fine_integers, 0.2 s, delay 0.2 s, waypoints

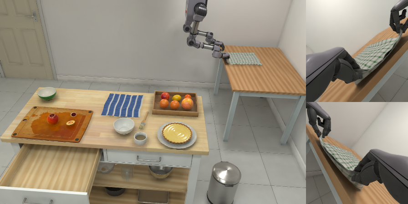R 426 -89 51, 47 26 -84, 70 47 54, 0, tips 15 35 126, 21 50 126, 5 51 126, -12 41 57, -27 39 53. L 421 161 49, 49 -20 -85, -78 32 -53, 0, tips 15 -37 125, 21 -51 126, 5 -51 126, -11 -40 59, -27 -38 53. Base. Camera -359 -2943 1452, -2 81 -58, 100 4 2
42633,-8899,5072,13124,24234,6819,4,1500,3538,12558,2064,5004,12550,500,5080,12639,-1159,4107,5702,-2743,3883,5261,42084,16087,4872,-15308,22879,-6594,0,1498,-3682,12519,2076,-5137,12593,500,-5060,12609,-1148,-4031,5880,-2729,-3824,5341,0,0,0

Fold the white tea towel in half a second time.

46088,-8850,8545,13015,27215,5155,0,1799,6248,11534,1971,3627,11976,500,3875,11999,-1161,4326,5564,-2734,3946,5123,45543,16150,8659,-17312,23988,-5162,0,1795,-6210,11540,1980,-3676,11989,500,-3840,11942,-1148,-4140,5670,-2728,-3919,5142,2,-22,-2
